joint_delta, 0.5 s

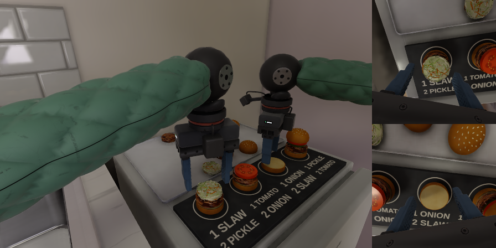R joints 26 38 -47 110 44 -98 19, 639 -196 56, 0 0 -100, 50 -87 -1, 67. L joints 39 30 -68 112 47 -98 58, 592 26 81, 0 0 -100, -20 -98 0, 69. Torso joints 915. Base. Camera 304 190 337, 85 -37 -37, -41 -91 -5

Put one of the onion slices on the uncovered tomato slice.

R601426484378512483419500 L509550551514540486518500 B500500500
